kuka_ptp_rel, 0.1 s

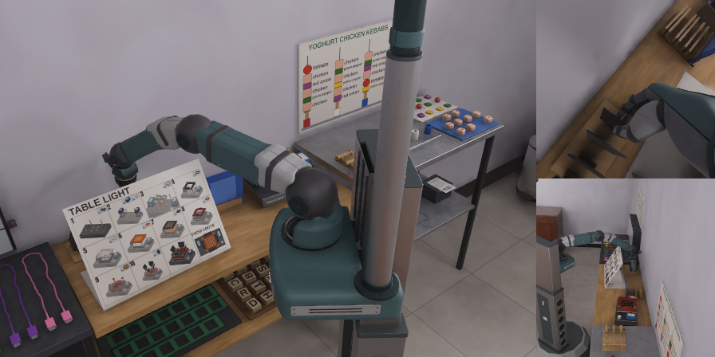R joints 36 75 48 50 113, 655 -394 82, 60 26 -76, -61 -47 -64, 14, tips 15 32 125, 24 61 125, 6 61 125. Torso joints 733. Base. Camera 134 894 1033, 2 -84 -54, -100 0 -3

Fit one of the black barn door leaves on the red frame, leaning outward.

PTP_REL {A1 0.00, A2 -0.04, A3 0.07, A4 -0.04, A5 0.00}
GRIP(6.5)
SET_thumb({thumb_x 0.0, thumb_y 6.3, thumb_z 0.1})
SET_index({index_x -0.1, index_y -4.5, index_z -0.1})
SET_middle({middle_x 0.0, middle_y -5.2, middle_z -0.1})
